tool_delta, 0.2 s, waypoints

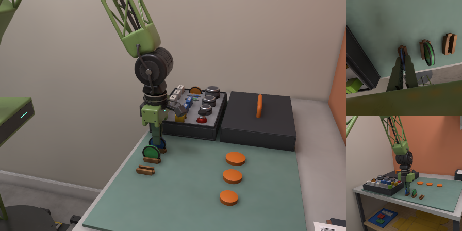R -52 478 780, 0 100 0, -27 0 -96, 7. Base. Camera 1332, 0 44 90, 100 1 0

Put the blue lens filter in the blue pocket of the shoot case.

R500499480500500500493 B500500500
